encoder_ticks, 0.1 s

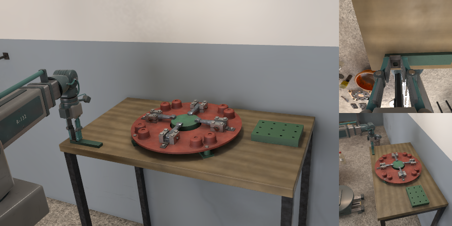R joints -14 89 37 37 1 -92 -166, 555 133 849, -5 0 -100, 0 -100 0, 20. Torso joints 597. Camera -374 -805 1468, 80 44 -41, 44 -89 -9
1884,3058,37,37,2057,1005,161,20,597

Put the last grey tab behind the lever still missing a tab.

1897,3096,40,40,2059,968,189,10,597
